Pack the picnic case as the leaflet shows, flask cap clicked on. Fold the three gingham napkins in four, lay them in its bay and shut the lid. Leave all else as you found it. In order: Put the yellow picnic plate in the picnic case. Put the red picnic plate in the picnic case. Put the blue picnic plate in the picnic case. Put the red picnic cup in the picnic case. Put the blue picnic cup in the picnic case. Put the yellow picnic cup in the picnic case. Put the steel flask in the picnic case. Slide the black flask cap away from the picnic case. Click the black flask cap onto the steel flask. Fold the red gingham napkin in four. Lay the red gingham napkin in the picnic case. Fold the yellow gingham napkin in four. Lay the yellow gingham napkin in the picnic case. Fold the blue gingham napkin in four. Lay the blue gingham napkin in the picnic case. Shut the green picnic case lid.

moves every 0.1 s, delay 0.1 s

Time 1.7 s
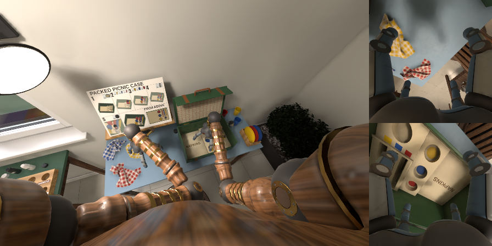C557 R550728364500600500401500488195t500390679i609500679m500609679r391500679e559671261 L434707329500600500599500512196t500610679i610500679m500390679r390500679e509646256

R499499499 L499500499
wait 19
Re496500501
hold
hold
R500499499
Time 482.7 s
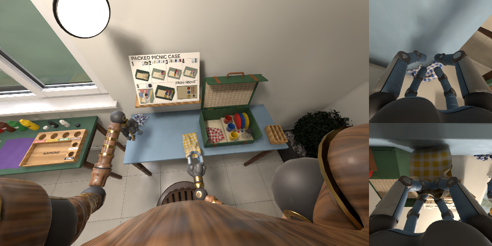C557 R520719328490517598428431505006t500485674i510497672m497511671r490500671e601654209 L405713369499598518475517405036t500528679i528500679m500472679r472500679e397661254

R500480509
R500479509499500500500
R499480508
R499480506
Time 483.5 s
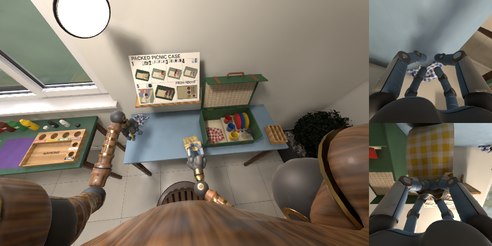C557 R519701336490519598428431506006t500485674i510497672m497511671r490500671e601652204 L405713369499598518475517405036t500528679i528500679m500472679r472500679e397661254

R501478501
R501478500500500500500
R501478500499500500500
R502478499
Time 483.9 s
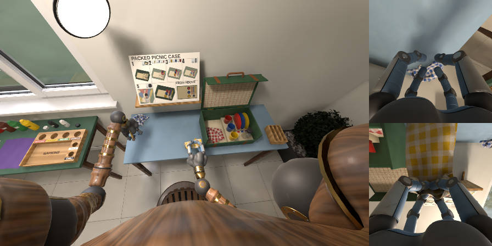C557 R519692337490521597428431507006t500485674i510497672m497511671r490500671e601650201 L405713369499598518475517405036t500528679i528500679m500472679r472500679e397661254

R502478499
R504480498500500500500
R506481498
R509482497
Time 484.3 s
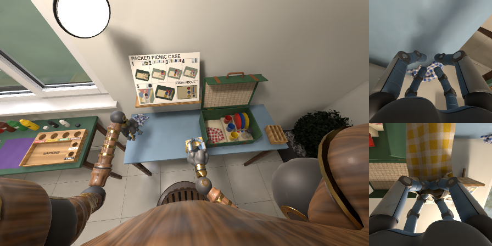C557 R520682336490522597428431508006t500485674i510497672m497511671r490500671e602648198 L405713369499598518475517405036t500528679i528500679m500472679r472500679e397661254

R511483496
R512485496
R514487496
R516488495
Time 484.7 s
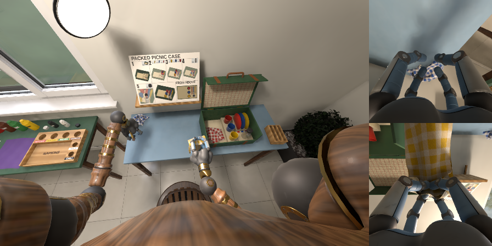C557 R524675335490522597428431508006t500485674i510497672m497511671r490500671e605644195 L405713369499598518475517405036t500528679i528500679m500472679r472500679e397661254

R518488494
R518490494
R519492496501500500500
R520493497
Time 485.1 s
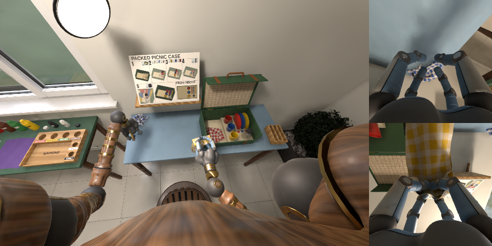C557 R532670333490522597428431508006t500485674i510497672m497511671r490500671e610638191 L405713369499598518475517405036t500528679i528500679m500472679r472500679e397661254

R520493497
R521495498
R521497499
R521498500
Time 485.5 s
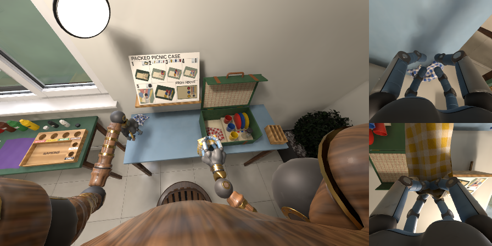C557 R541668332490522597428431508006t500485674i510497672m497511671r490500671e615632187 L405713369499598518475517405036t500528679i528500679m500472679r472500679e397661254

R521498501
R522499501
R522500501e509489497
R522500501e509490498
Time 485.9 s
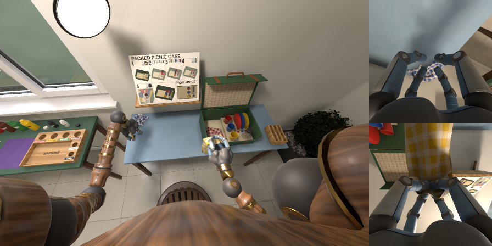C557 R549667333490521597428431508006t500485674i510497672m497511671r490500671e619627185 L405713369499598518475517405036t500528679i528500679m500472679r472500679e397661254

R521500502e508491498
R521500503e507491498
R521501503e506492499
R521502504e505493499
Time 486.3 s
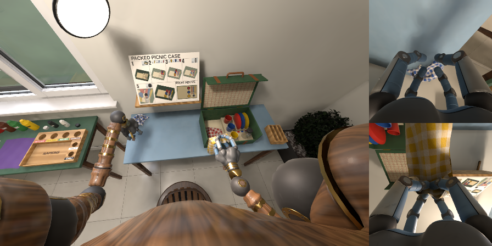C557 R559667334490521597428431508006t500485674i510497672m497511671r490500671e623622184 L405713369499598518475517405036t500528679i528500679m500472679r472500679e396661254

R520502505e505495500
R518501505e504496501
R515501504e503497501
R512502503e503498501
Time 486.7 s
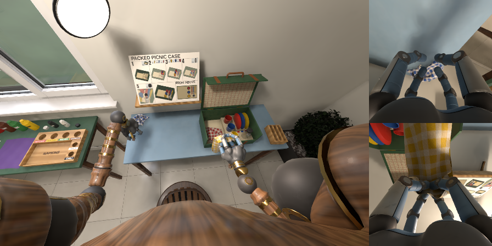C557 R567668337490521597428431507006t500485674i510497672m497511671r490500671e625619184 L404713369499598518475517405036t500528679i528500679m500472679r472500679e396661254

R511502503e502499501
R508501502e502500501
R505500501e501500501
Re501500501
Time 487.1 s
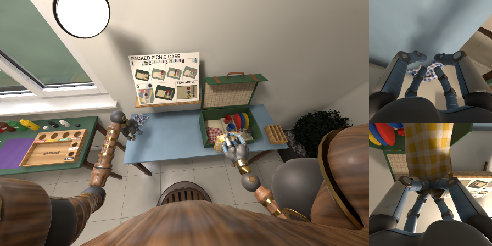C557 R573669339490521597428431508006t500485674i510497672m497511671r490500671e626618184 L404713369499598518475517405036t500528679i528500679m500472679r472500679e396661254

hold
hold
hold
hold
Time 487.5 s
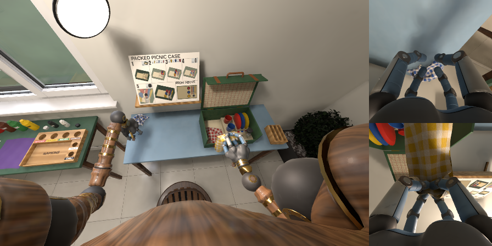C557 R573669339490521597428431508006t500485674i510497672m497511671r490500671e627618184 L404713369499598517475517405036t500528679i528500679m500472679r472500679e396661254

hold
hold
hold
hold
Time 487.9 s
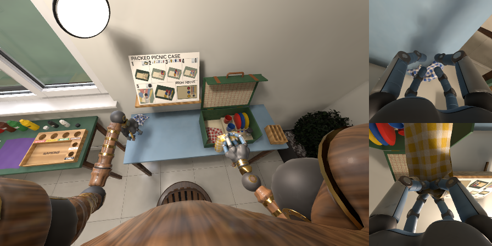C557 R573669339490521597428431508006t500485674i510497672m497511671r490500671e627618184 L404713369499598517475517405036t500528679i528500679m500472679r472500679e396661254

R500502500
R500504502
R500506504499500500500
R499508505498500500500
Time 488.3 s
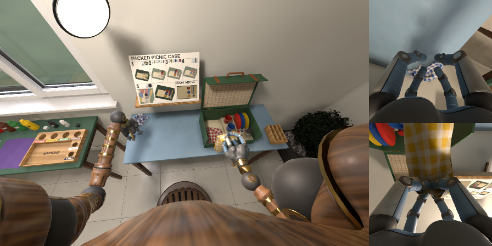C557 R573670340490521597428431508006t500485674i510497672m497511671r490500671e626619185 L404713369499598518475517405036t500528679i528500679m500472679r472500679e396661254

R499509507498500500500
R499509509497500500500
R499510512496500499500
R499511515496500499500
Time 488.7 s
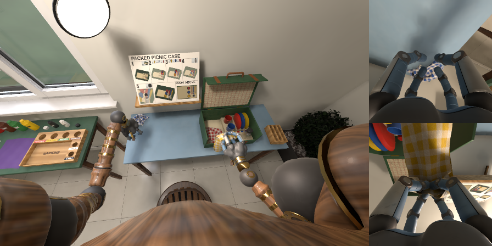C557 R573675344490525596428432510006t500485674i510497672m497511671r490500671e629622191 L405713369499598517475517405036t500528679i528500679m500472679r472500679e396661254

R498509517495501500500
R498507518494501499500r526500480e523504539
R497507517494500499500e524501542
R497507517493500499500e522500541
